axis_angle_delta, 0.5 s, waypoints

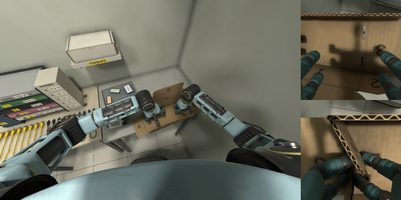R 436 -254 815, 5 2 -100, -27 96 1, 0, tips 19 5 124, 19 21 127, -19 6 129, -19 -9 129. L 387 -70 885, 10 -25 -96, -25 93 -27, 84, tips 19 49 131, 19 -51 132, -19 -50 131, -19 50 131. Base. Head -7 57. Camera 119 -9 1480, 54 -6 -84, -12 -99 0

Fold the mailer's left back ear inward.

right position: -0.1 0.1 -1.1; rotation: -0.69 0.72 -0.01 2.0; thumb: 0.1 0.5 -0.2; index: 0.0 -0.5 -0.1; middle: 0.0 -0.4 -0.2; ring: 0.0 0.6 -0.2
left position: 2.7 10.8 -2.0; rotation: 0.20 0.19 0.96 15.5; gripper: 4.3; thumb: 0.0 -2.3 0.0; index: 0.0 2.1 0.0; middle: 0.0 2.2 0.0; ring: 0.0 -2.2 0.0
base: 0.0 0.0 0.0
